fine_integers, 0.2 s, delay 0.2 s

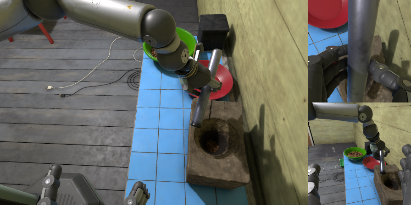R 551 28 474, 20 98 -7, 98 -19 9, 126, tips 0 -75 145, 23 74 147, 0 74 147, -23 74 147. L 787 382 268, 51 22 -83, 81 -45 38, 25, tips 0 20 144, 23 -22 147, 0 -22 147, -23 -22 147. Camera 660 -28 791, -7 55 -83, 100 6 -5
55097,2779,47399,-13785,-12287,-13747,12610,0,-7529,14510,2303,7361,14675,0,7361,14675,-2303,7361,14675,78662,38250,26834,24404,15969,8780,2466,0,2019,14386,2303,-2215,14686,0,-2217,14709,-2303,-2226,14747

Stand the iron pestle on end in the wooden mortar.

54974,2704,47491,-13756,-12290,-13773,12610,0,-7528,14510,2303,7360,14675,0,7360,14675,-2303,7360,14675,84768,35468,27272,24604,14870,10009,963,0,-343,13269,2303,-793,14216,0,-544,14141,-2303,-525,14166
